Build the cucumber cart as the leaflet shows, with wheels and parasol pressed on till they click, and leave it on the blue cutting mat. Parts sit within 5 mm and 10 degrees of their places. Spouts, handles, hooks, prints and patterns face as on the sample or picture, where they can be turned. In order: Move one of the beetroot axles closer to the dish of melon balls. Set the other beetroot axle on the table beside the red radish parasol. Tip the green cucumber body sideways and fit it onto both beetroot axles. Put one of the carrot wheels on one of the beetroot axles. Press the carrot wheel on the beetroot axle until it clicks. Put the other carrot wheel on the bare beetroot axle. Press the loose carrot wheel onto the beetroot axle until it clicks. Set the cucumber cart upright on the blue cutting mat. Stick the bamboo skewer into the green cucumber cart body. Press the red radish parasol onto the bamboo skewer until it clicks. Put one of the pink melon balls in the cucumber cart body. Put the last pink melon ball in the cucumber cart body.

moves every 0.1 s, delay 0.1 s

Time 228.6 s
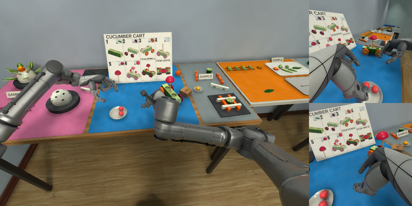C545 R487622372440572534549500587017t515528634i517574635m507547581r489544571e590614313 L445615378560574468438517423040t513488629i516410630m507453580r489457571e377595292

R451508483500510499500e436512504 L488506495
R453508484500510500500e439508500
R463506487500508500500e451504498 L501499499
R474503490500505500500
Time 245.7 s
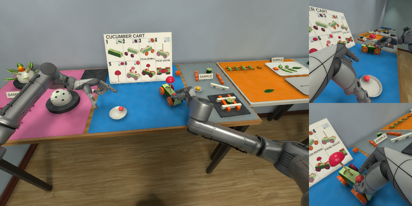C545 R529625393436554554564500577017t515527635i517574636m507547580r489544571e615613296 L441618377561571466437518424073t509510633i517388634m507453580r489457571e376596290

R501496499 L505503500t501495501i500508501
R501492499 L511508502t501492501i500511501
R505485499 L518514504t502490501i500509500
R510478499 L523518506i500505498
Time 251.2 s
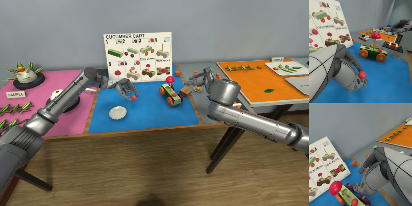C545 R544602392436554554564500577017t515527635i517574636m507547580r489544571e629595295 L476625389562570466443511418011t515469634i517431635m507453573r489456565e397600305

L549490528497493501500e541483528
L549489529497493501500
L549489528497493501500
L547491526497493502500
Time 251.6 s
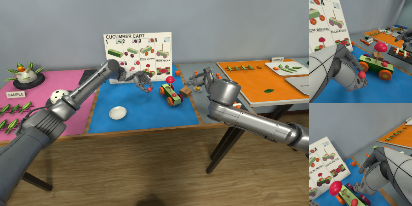C545 R544602392436554554564500577017t515527635i517574636m507547580r489544571e629595294 L496621401564569467450505413011t515469634i517431635m507453573r489456565e413594316

L544495523497494502500
L536501515498495501500
L528507507
L517509500
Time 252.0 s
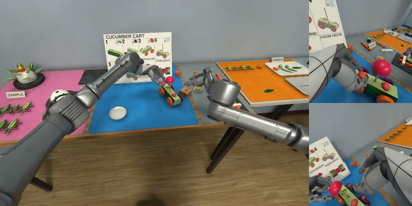C545 R544603392436554554564500577017t515527635i517574636m507547580r489544571e629595294 L514619411565569468456500410011t515469634i517431635m507453573r489456565e432587324

L509508497
L502505497
hold
R499499499 L499499498500499501500
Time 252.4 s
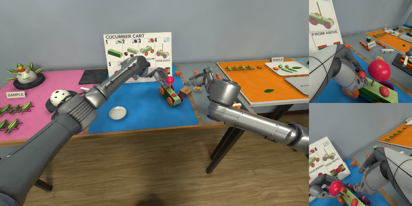C545 R544603392435554554564500577017t515527635i517574636m507547580r489544571e629595294 L519622411565569469457500409011t515469634i517431635m507453573r489456565e437587324

hold
hold
L499499498
L499500498
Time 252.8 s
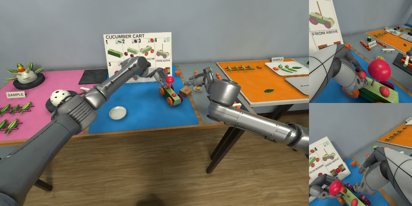C545 R544603392435554554564500577017t515527635i517574636m507547580r489544571e629596294 L519623411565570470458499409011t515469634i517431635m507453573r489456565e437588324

L499502497
L499503497
L499503497
L499502498t500497499i500503499
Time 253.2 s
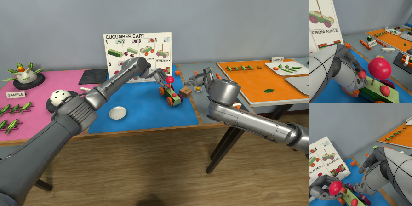C545 R543603392435554554564500577017t515527635i517574636m507547580r489544571e629596294 L519624411565570470458499409011t515469634i517431635m507453573r489456565e437588323

Lt500499500i500501500
Lt500501500i500499500
hold
Lt500501500i500499500
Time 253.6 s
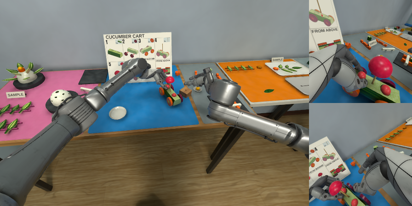C545 R543603392435554554564500577017t515527635i517574636m507547580r489544571e629596294 L519625411565570470458499409012t515470634i516431636m507453573r489456565e437589323

Lt500501500i500499500
Lt500503500i500497500
Lt499504500i500497500
hold
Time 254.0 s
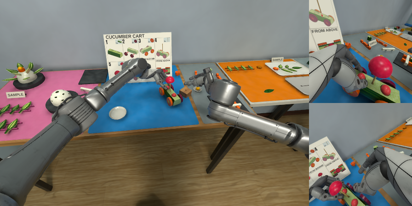C545 R543603392435554554564500577017t515527635i517574636m507547580r489544571e629596294 L519625411565570470458499409014t515471634i517429636m507453573r489456565e437589323

Lt500501500m500500501r500500501
Lm500500502r500501503
Lt500499500m500501504r500501504
Lm500501504r500501504
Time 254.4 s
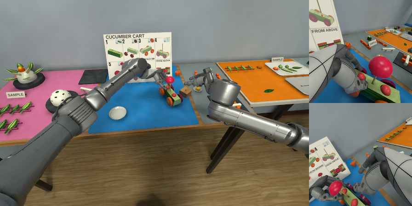C545 R544603392435554554564500577017t515527635i517574636m507547580r489544571e629596294 L519625411565570470458499409018t515474634i517427636m507453574r489456566e437589323

Lm500501503r500500503
Lm500500502
Lm500499502
hold
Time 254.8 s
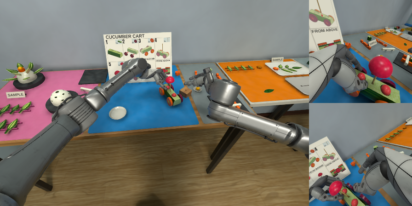C545 R544603392435554554564500577017t515527635i517574636m507547580r489544571e629596294 L519625411565570470458499409016t515473634i517426636m507454578r489457571e437589323

hold
L499498497
hold
Lm499500501
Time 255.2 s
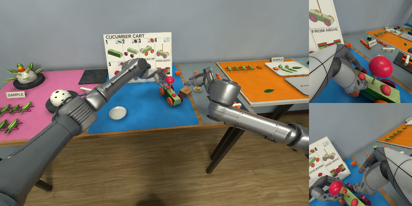C545 R543603392435554554564500577017t515527635i517574636m507547580r489544571e629596294 L519625411565570470458499409017t515473634i517426636m507453579r489456571e437589323

hold
hold
hold
hold
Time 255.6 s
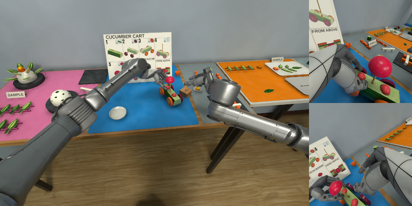C545 R544603392435554554564500577017t515527635i517574636m507547580r489544571e629596294 L519625411565570470458499409017t515473634i517426636m506453580r489456571e436589323

L497495499
L496491499
L491484500
L487479501
L484475498501497500500
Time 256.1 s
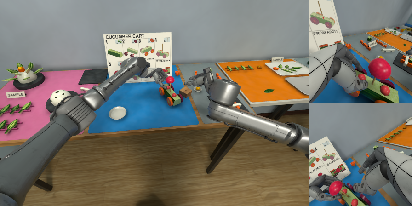C545 R543603392435554554564500577017t515527635i517574636m507547580r489544571e629596294 L517622411565570470458499409017t515473634i517426636m506453580r489456571e435588323

L485475493501494500500e471500496
L488478486501491500500
L493481483501490500500
L500486484500492500500
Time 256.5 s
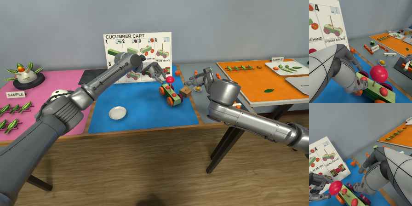C545 R544602392435554554564500577017t515527635i517574636m507547580r489544571e629595294 L512612410567571476465500406017t515473634i517426636m506453580r489456571e423588322

L504491489500496500500
L505494494
L503497496
L502498497500500499500
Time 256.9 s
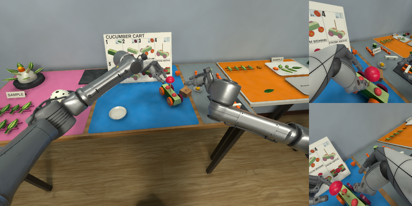C545 R544602392435554554564500577017t515527635i517574636m507547580r489544571e629595295 L513608406568571481473501404017t515473634i517426636m506453580r489456571e419590320

hold
hold
L499499499
hold
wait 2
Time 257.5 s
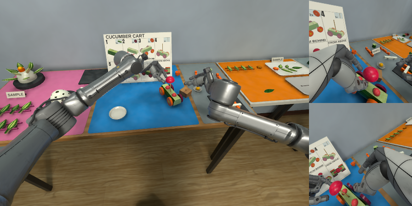C545 R544602392435554554564500577017t515527635i517574636m507547580r489544571e629595295 L514608405568570481473501404017t515473634i517426636m506453580r489456571e419590320

L501499499
L502499499
L503499498
L503499498
hold
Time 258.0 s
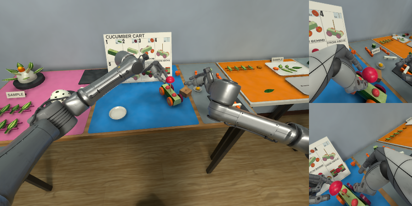C545 R544602392435554554564500577017t515527635i517574636m507547580r489544571e629595294 L515608405568570481473501404017t515473634i517426636m506453580r489456571e420590320

L501499499
hold
L501499498
hold
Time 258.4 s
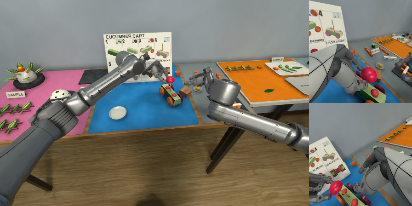C545 R544602392435554554564500577017t515527635i517574636m507547580r489544571e629595295 L516608405568570481473501404017t515473634i517426636m506453580r489456571e420590320

L501499498
hold
L501499498
hold
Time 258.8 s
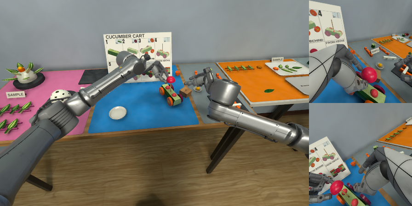C545 R544602392435554554564500577017t515527635i517574636m507547580r489544571e629595295 L516608405568570481473501404017t515473634i517426636m506453580r489456571e421591320

hold
L500498498
hold
hold
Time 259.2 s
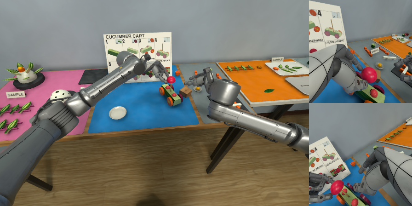C545 R544602392435554554564500577017t515527635i517574636m507547580r489544571e629595295 L516608405568570481473501404017t515473634i517426636m506453580r489456571e421591320

hold
hold
hold
hold
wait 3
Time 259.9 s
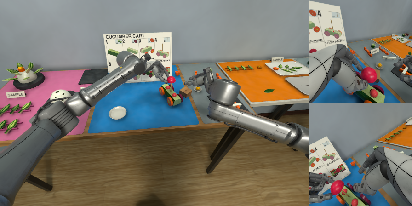C545 R544602392435554554564500577017t515527635i517574636m507547580r489544571e629595295 L517608405568570481473501404017t515473634i517426636m506453580r489456571e421591320

hold
hold
hold
hold
hold
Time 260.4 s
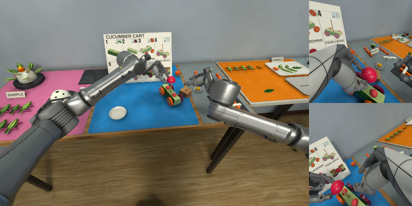C545 R544602392435554554564500577017t515527635i517574636m507547580r489544571e629595295 L517608405568570481473501404017t515473634i517426636m506453580r489456571e421591320

hold
hold
hold
hold
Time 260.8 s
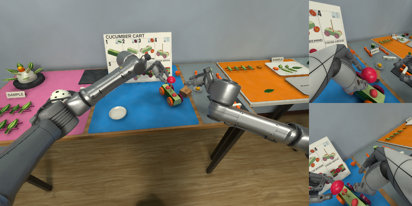C545 R544602392435554554564500577017t515527635i517574636m507547580r489544571e629595295 L517608405568570481473501404017t515473634i517426636m506453580r489456571e421591320

hold
hold
hold
hold
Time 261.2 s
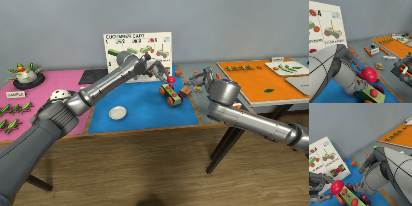C545 R544602392435554554564500577017t515527635i517574636m507547580r489544571e629595295 L517608405568570481473501404017t515473634i517426636m506453580r489456571e421591320

hold
hold
hold
hold
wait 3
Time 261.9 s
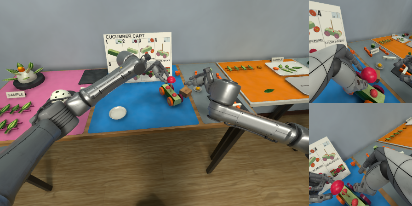C545 R544602392435554554564500577017t515527635i517574636m507547580r489544571e629595295 L517608405568570481473501404017t515473634i517426636m506453580r489456571e421591320

hold
hold
hold
hold
hold
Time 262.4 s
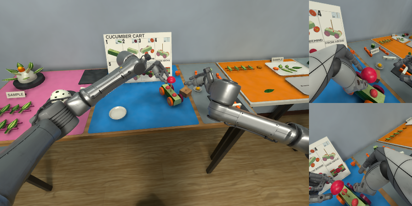C545 R544602392435554554564500577017t515527635i517574636m507547580r489544571e629595295 L517608405568570481473501404017t515473634i517426636m506453580r489456571e421591320

hold
hold
hold
hold
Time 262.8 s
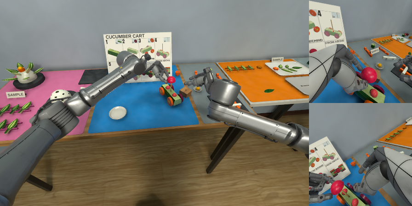C545 R544602392435554554564500577017t515527635i517574636m507547580r489544571e629595295 L517608405568570481473501404017t515473634i517426636m506453580r489456571e421591320

hold
hold
hold
hold
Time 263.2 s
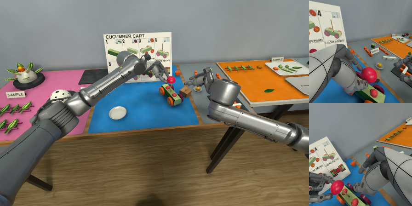C545 R544602392435554554564500577017t515527635i517574636m507547580r489544571e629595295 L517608405568570481473501404017t515473634i517426636m506453580r489456571e421591320

hold
hold
hold
hold
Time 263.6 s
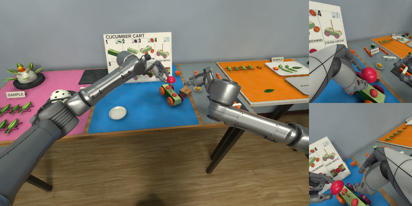C545 R544602392435554554564500577017t515527635i517574636m507547580r489544571e629595295 L517608405568570481473501404017t515473634i517426636m506453580r489456571e421591320

hold
hold
hold
hold
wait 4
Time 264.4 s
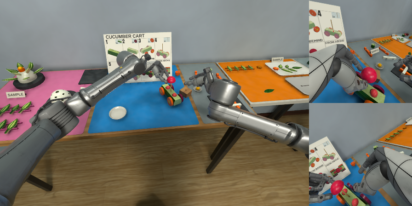C545 R544602392435554554564500577017t515527635i517574636m507547580r489544571e629595295 L517608405568570481473501404017t515473634i517426636m506453580r489456571e421591320

L500499498
hold
hold
L500499498
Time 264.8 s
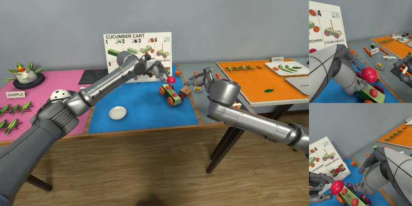C545 R544602392435554554564500577017t515527635i517574636m507547580r489544571e629595295 L517608405568570481473501404017t515473634i517426636m506453580r489456571e421591320

L501499498
hold
L501499499
hold
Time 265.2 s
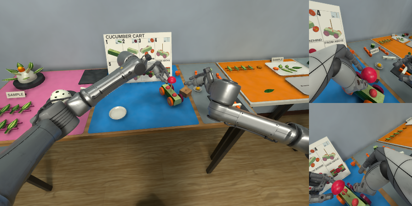C545 R544602392435554554564500577017t515527635i517574636m507547580r489544571e629595295 L517608404568570481473501404017t515473634i517426636m506453580r489456571e421591320

L500499498
hold
hold
hold
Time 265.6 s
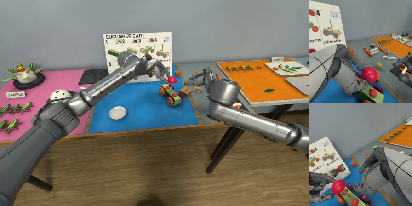C545 R544602392435554554564500577017t515527635i517574636m507547580r489544571e629595295 L518608404568570481473501404017t515473634i517426636m506453580r489456571e421591320

L500499499
hold
L500498498
L500498498
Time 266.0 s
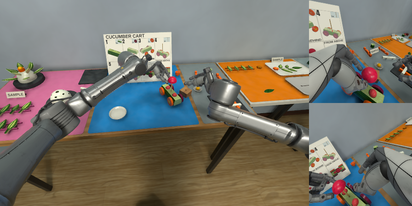C545 R544602392435554554564500577017t515527635i517574636m507547580r489544571e629595295 L518608404568570481473501404017t515473634i517426636m506453580r489456571e422591320

hold
hold
hold
hold
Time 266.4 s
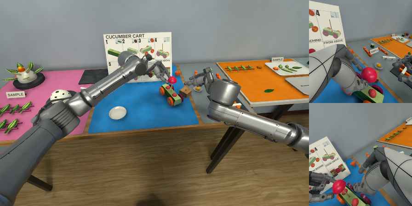C545 R544602392435554554564500577017t515527635i517574636m507547580r489544571e629595295 L518608404568570481473501404017t515473634i517426636m506453580r489456571e422591320

hold
L498499499
L497499499
L496499500
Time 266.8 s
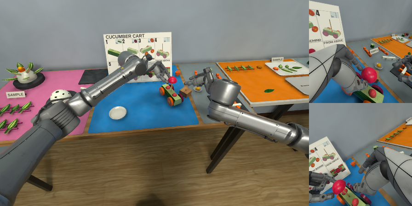C545 R544602392435554554564500577017t515527635i517574636m507547580r489544571e629595295 L518608404568570481473501404017t515473634i517426636m506453580r489456571e422591320

L496499500
hold
L498499499
hold
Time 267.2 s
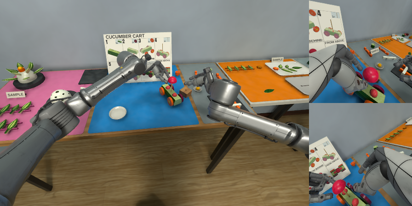C545 R544602392435554554564500577017t515527635i517574636m507547580r489544571e629595295 L517608405568570481473501404017t515473634i517426636m506453580r489456571e421591320

hold
hold
hold
hold
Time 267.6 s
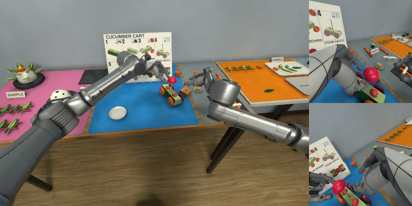C545 R544602392435554554564500577017t515527635i517574636m507547580r489544571e629595295 L517608405568570481473501404017t515473634i517426636m506453580r489456571e421591320

hold
hold
hold
hold
hold
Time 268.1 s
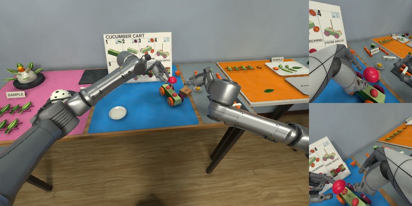C545 R544602392435554554564500577017t515527635i517574636m507547580r489544571e629595295 L517608405568570481473501404017t515473634i517426636m506453580r489456571e421591320

hold
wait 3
R504495497t500498499i500502499 L492495498t500502500i500497500
R510490496t499494499i500505499 L484490497t499506500i499493500
R518483494t499491500i500508500 L472483496t499509500i500491500
